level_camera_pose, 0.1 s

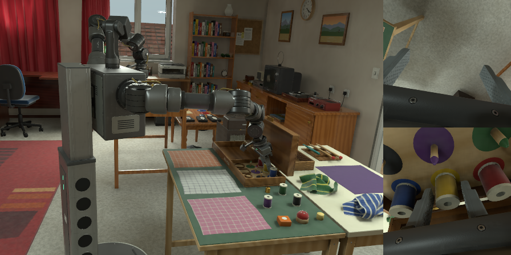R 396 591 1486, 38 92 8, -21 0 98, 43. L -290 325 1962, 0 100 0, -51 0 86, 110. Base. Camera 642, 1 27 96, 100 -5 0
R599648622538592508479500598043 L427581740500600500449500586110 B500500500

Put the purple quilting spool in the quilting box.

R598641621538592508480500598043
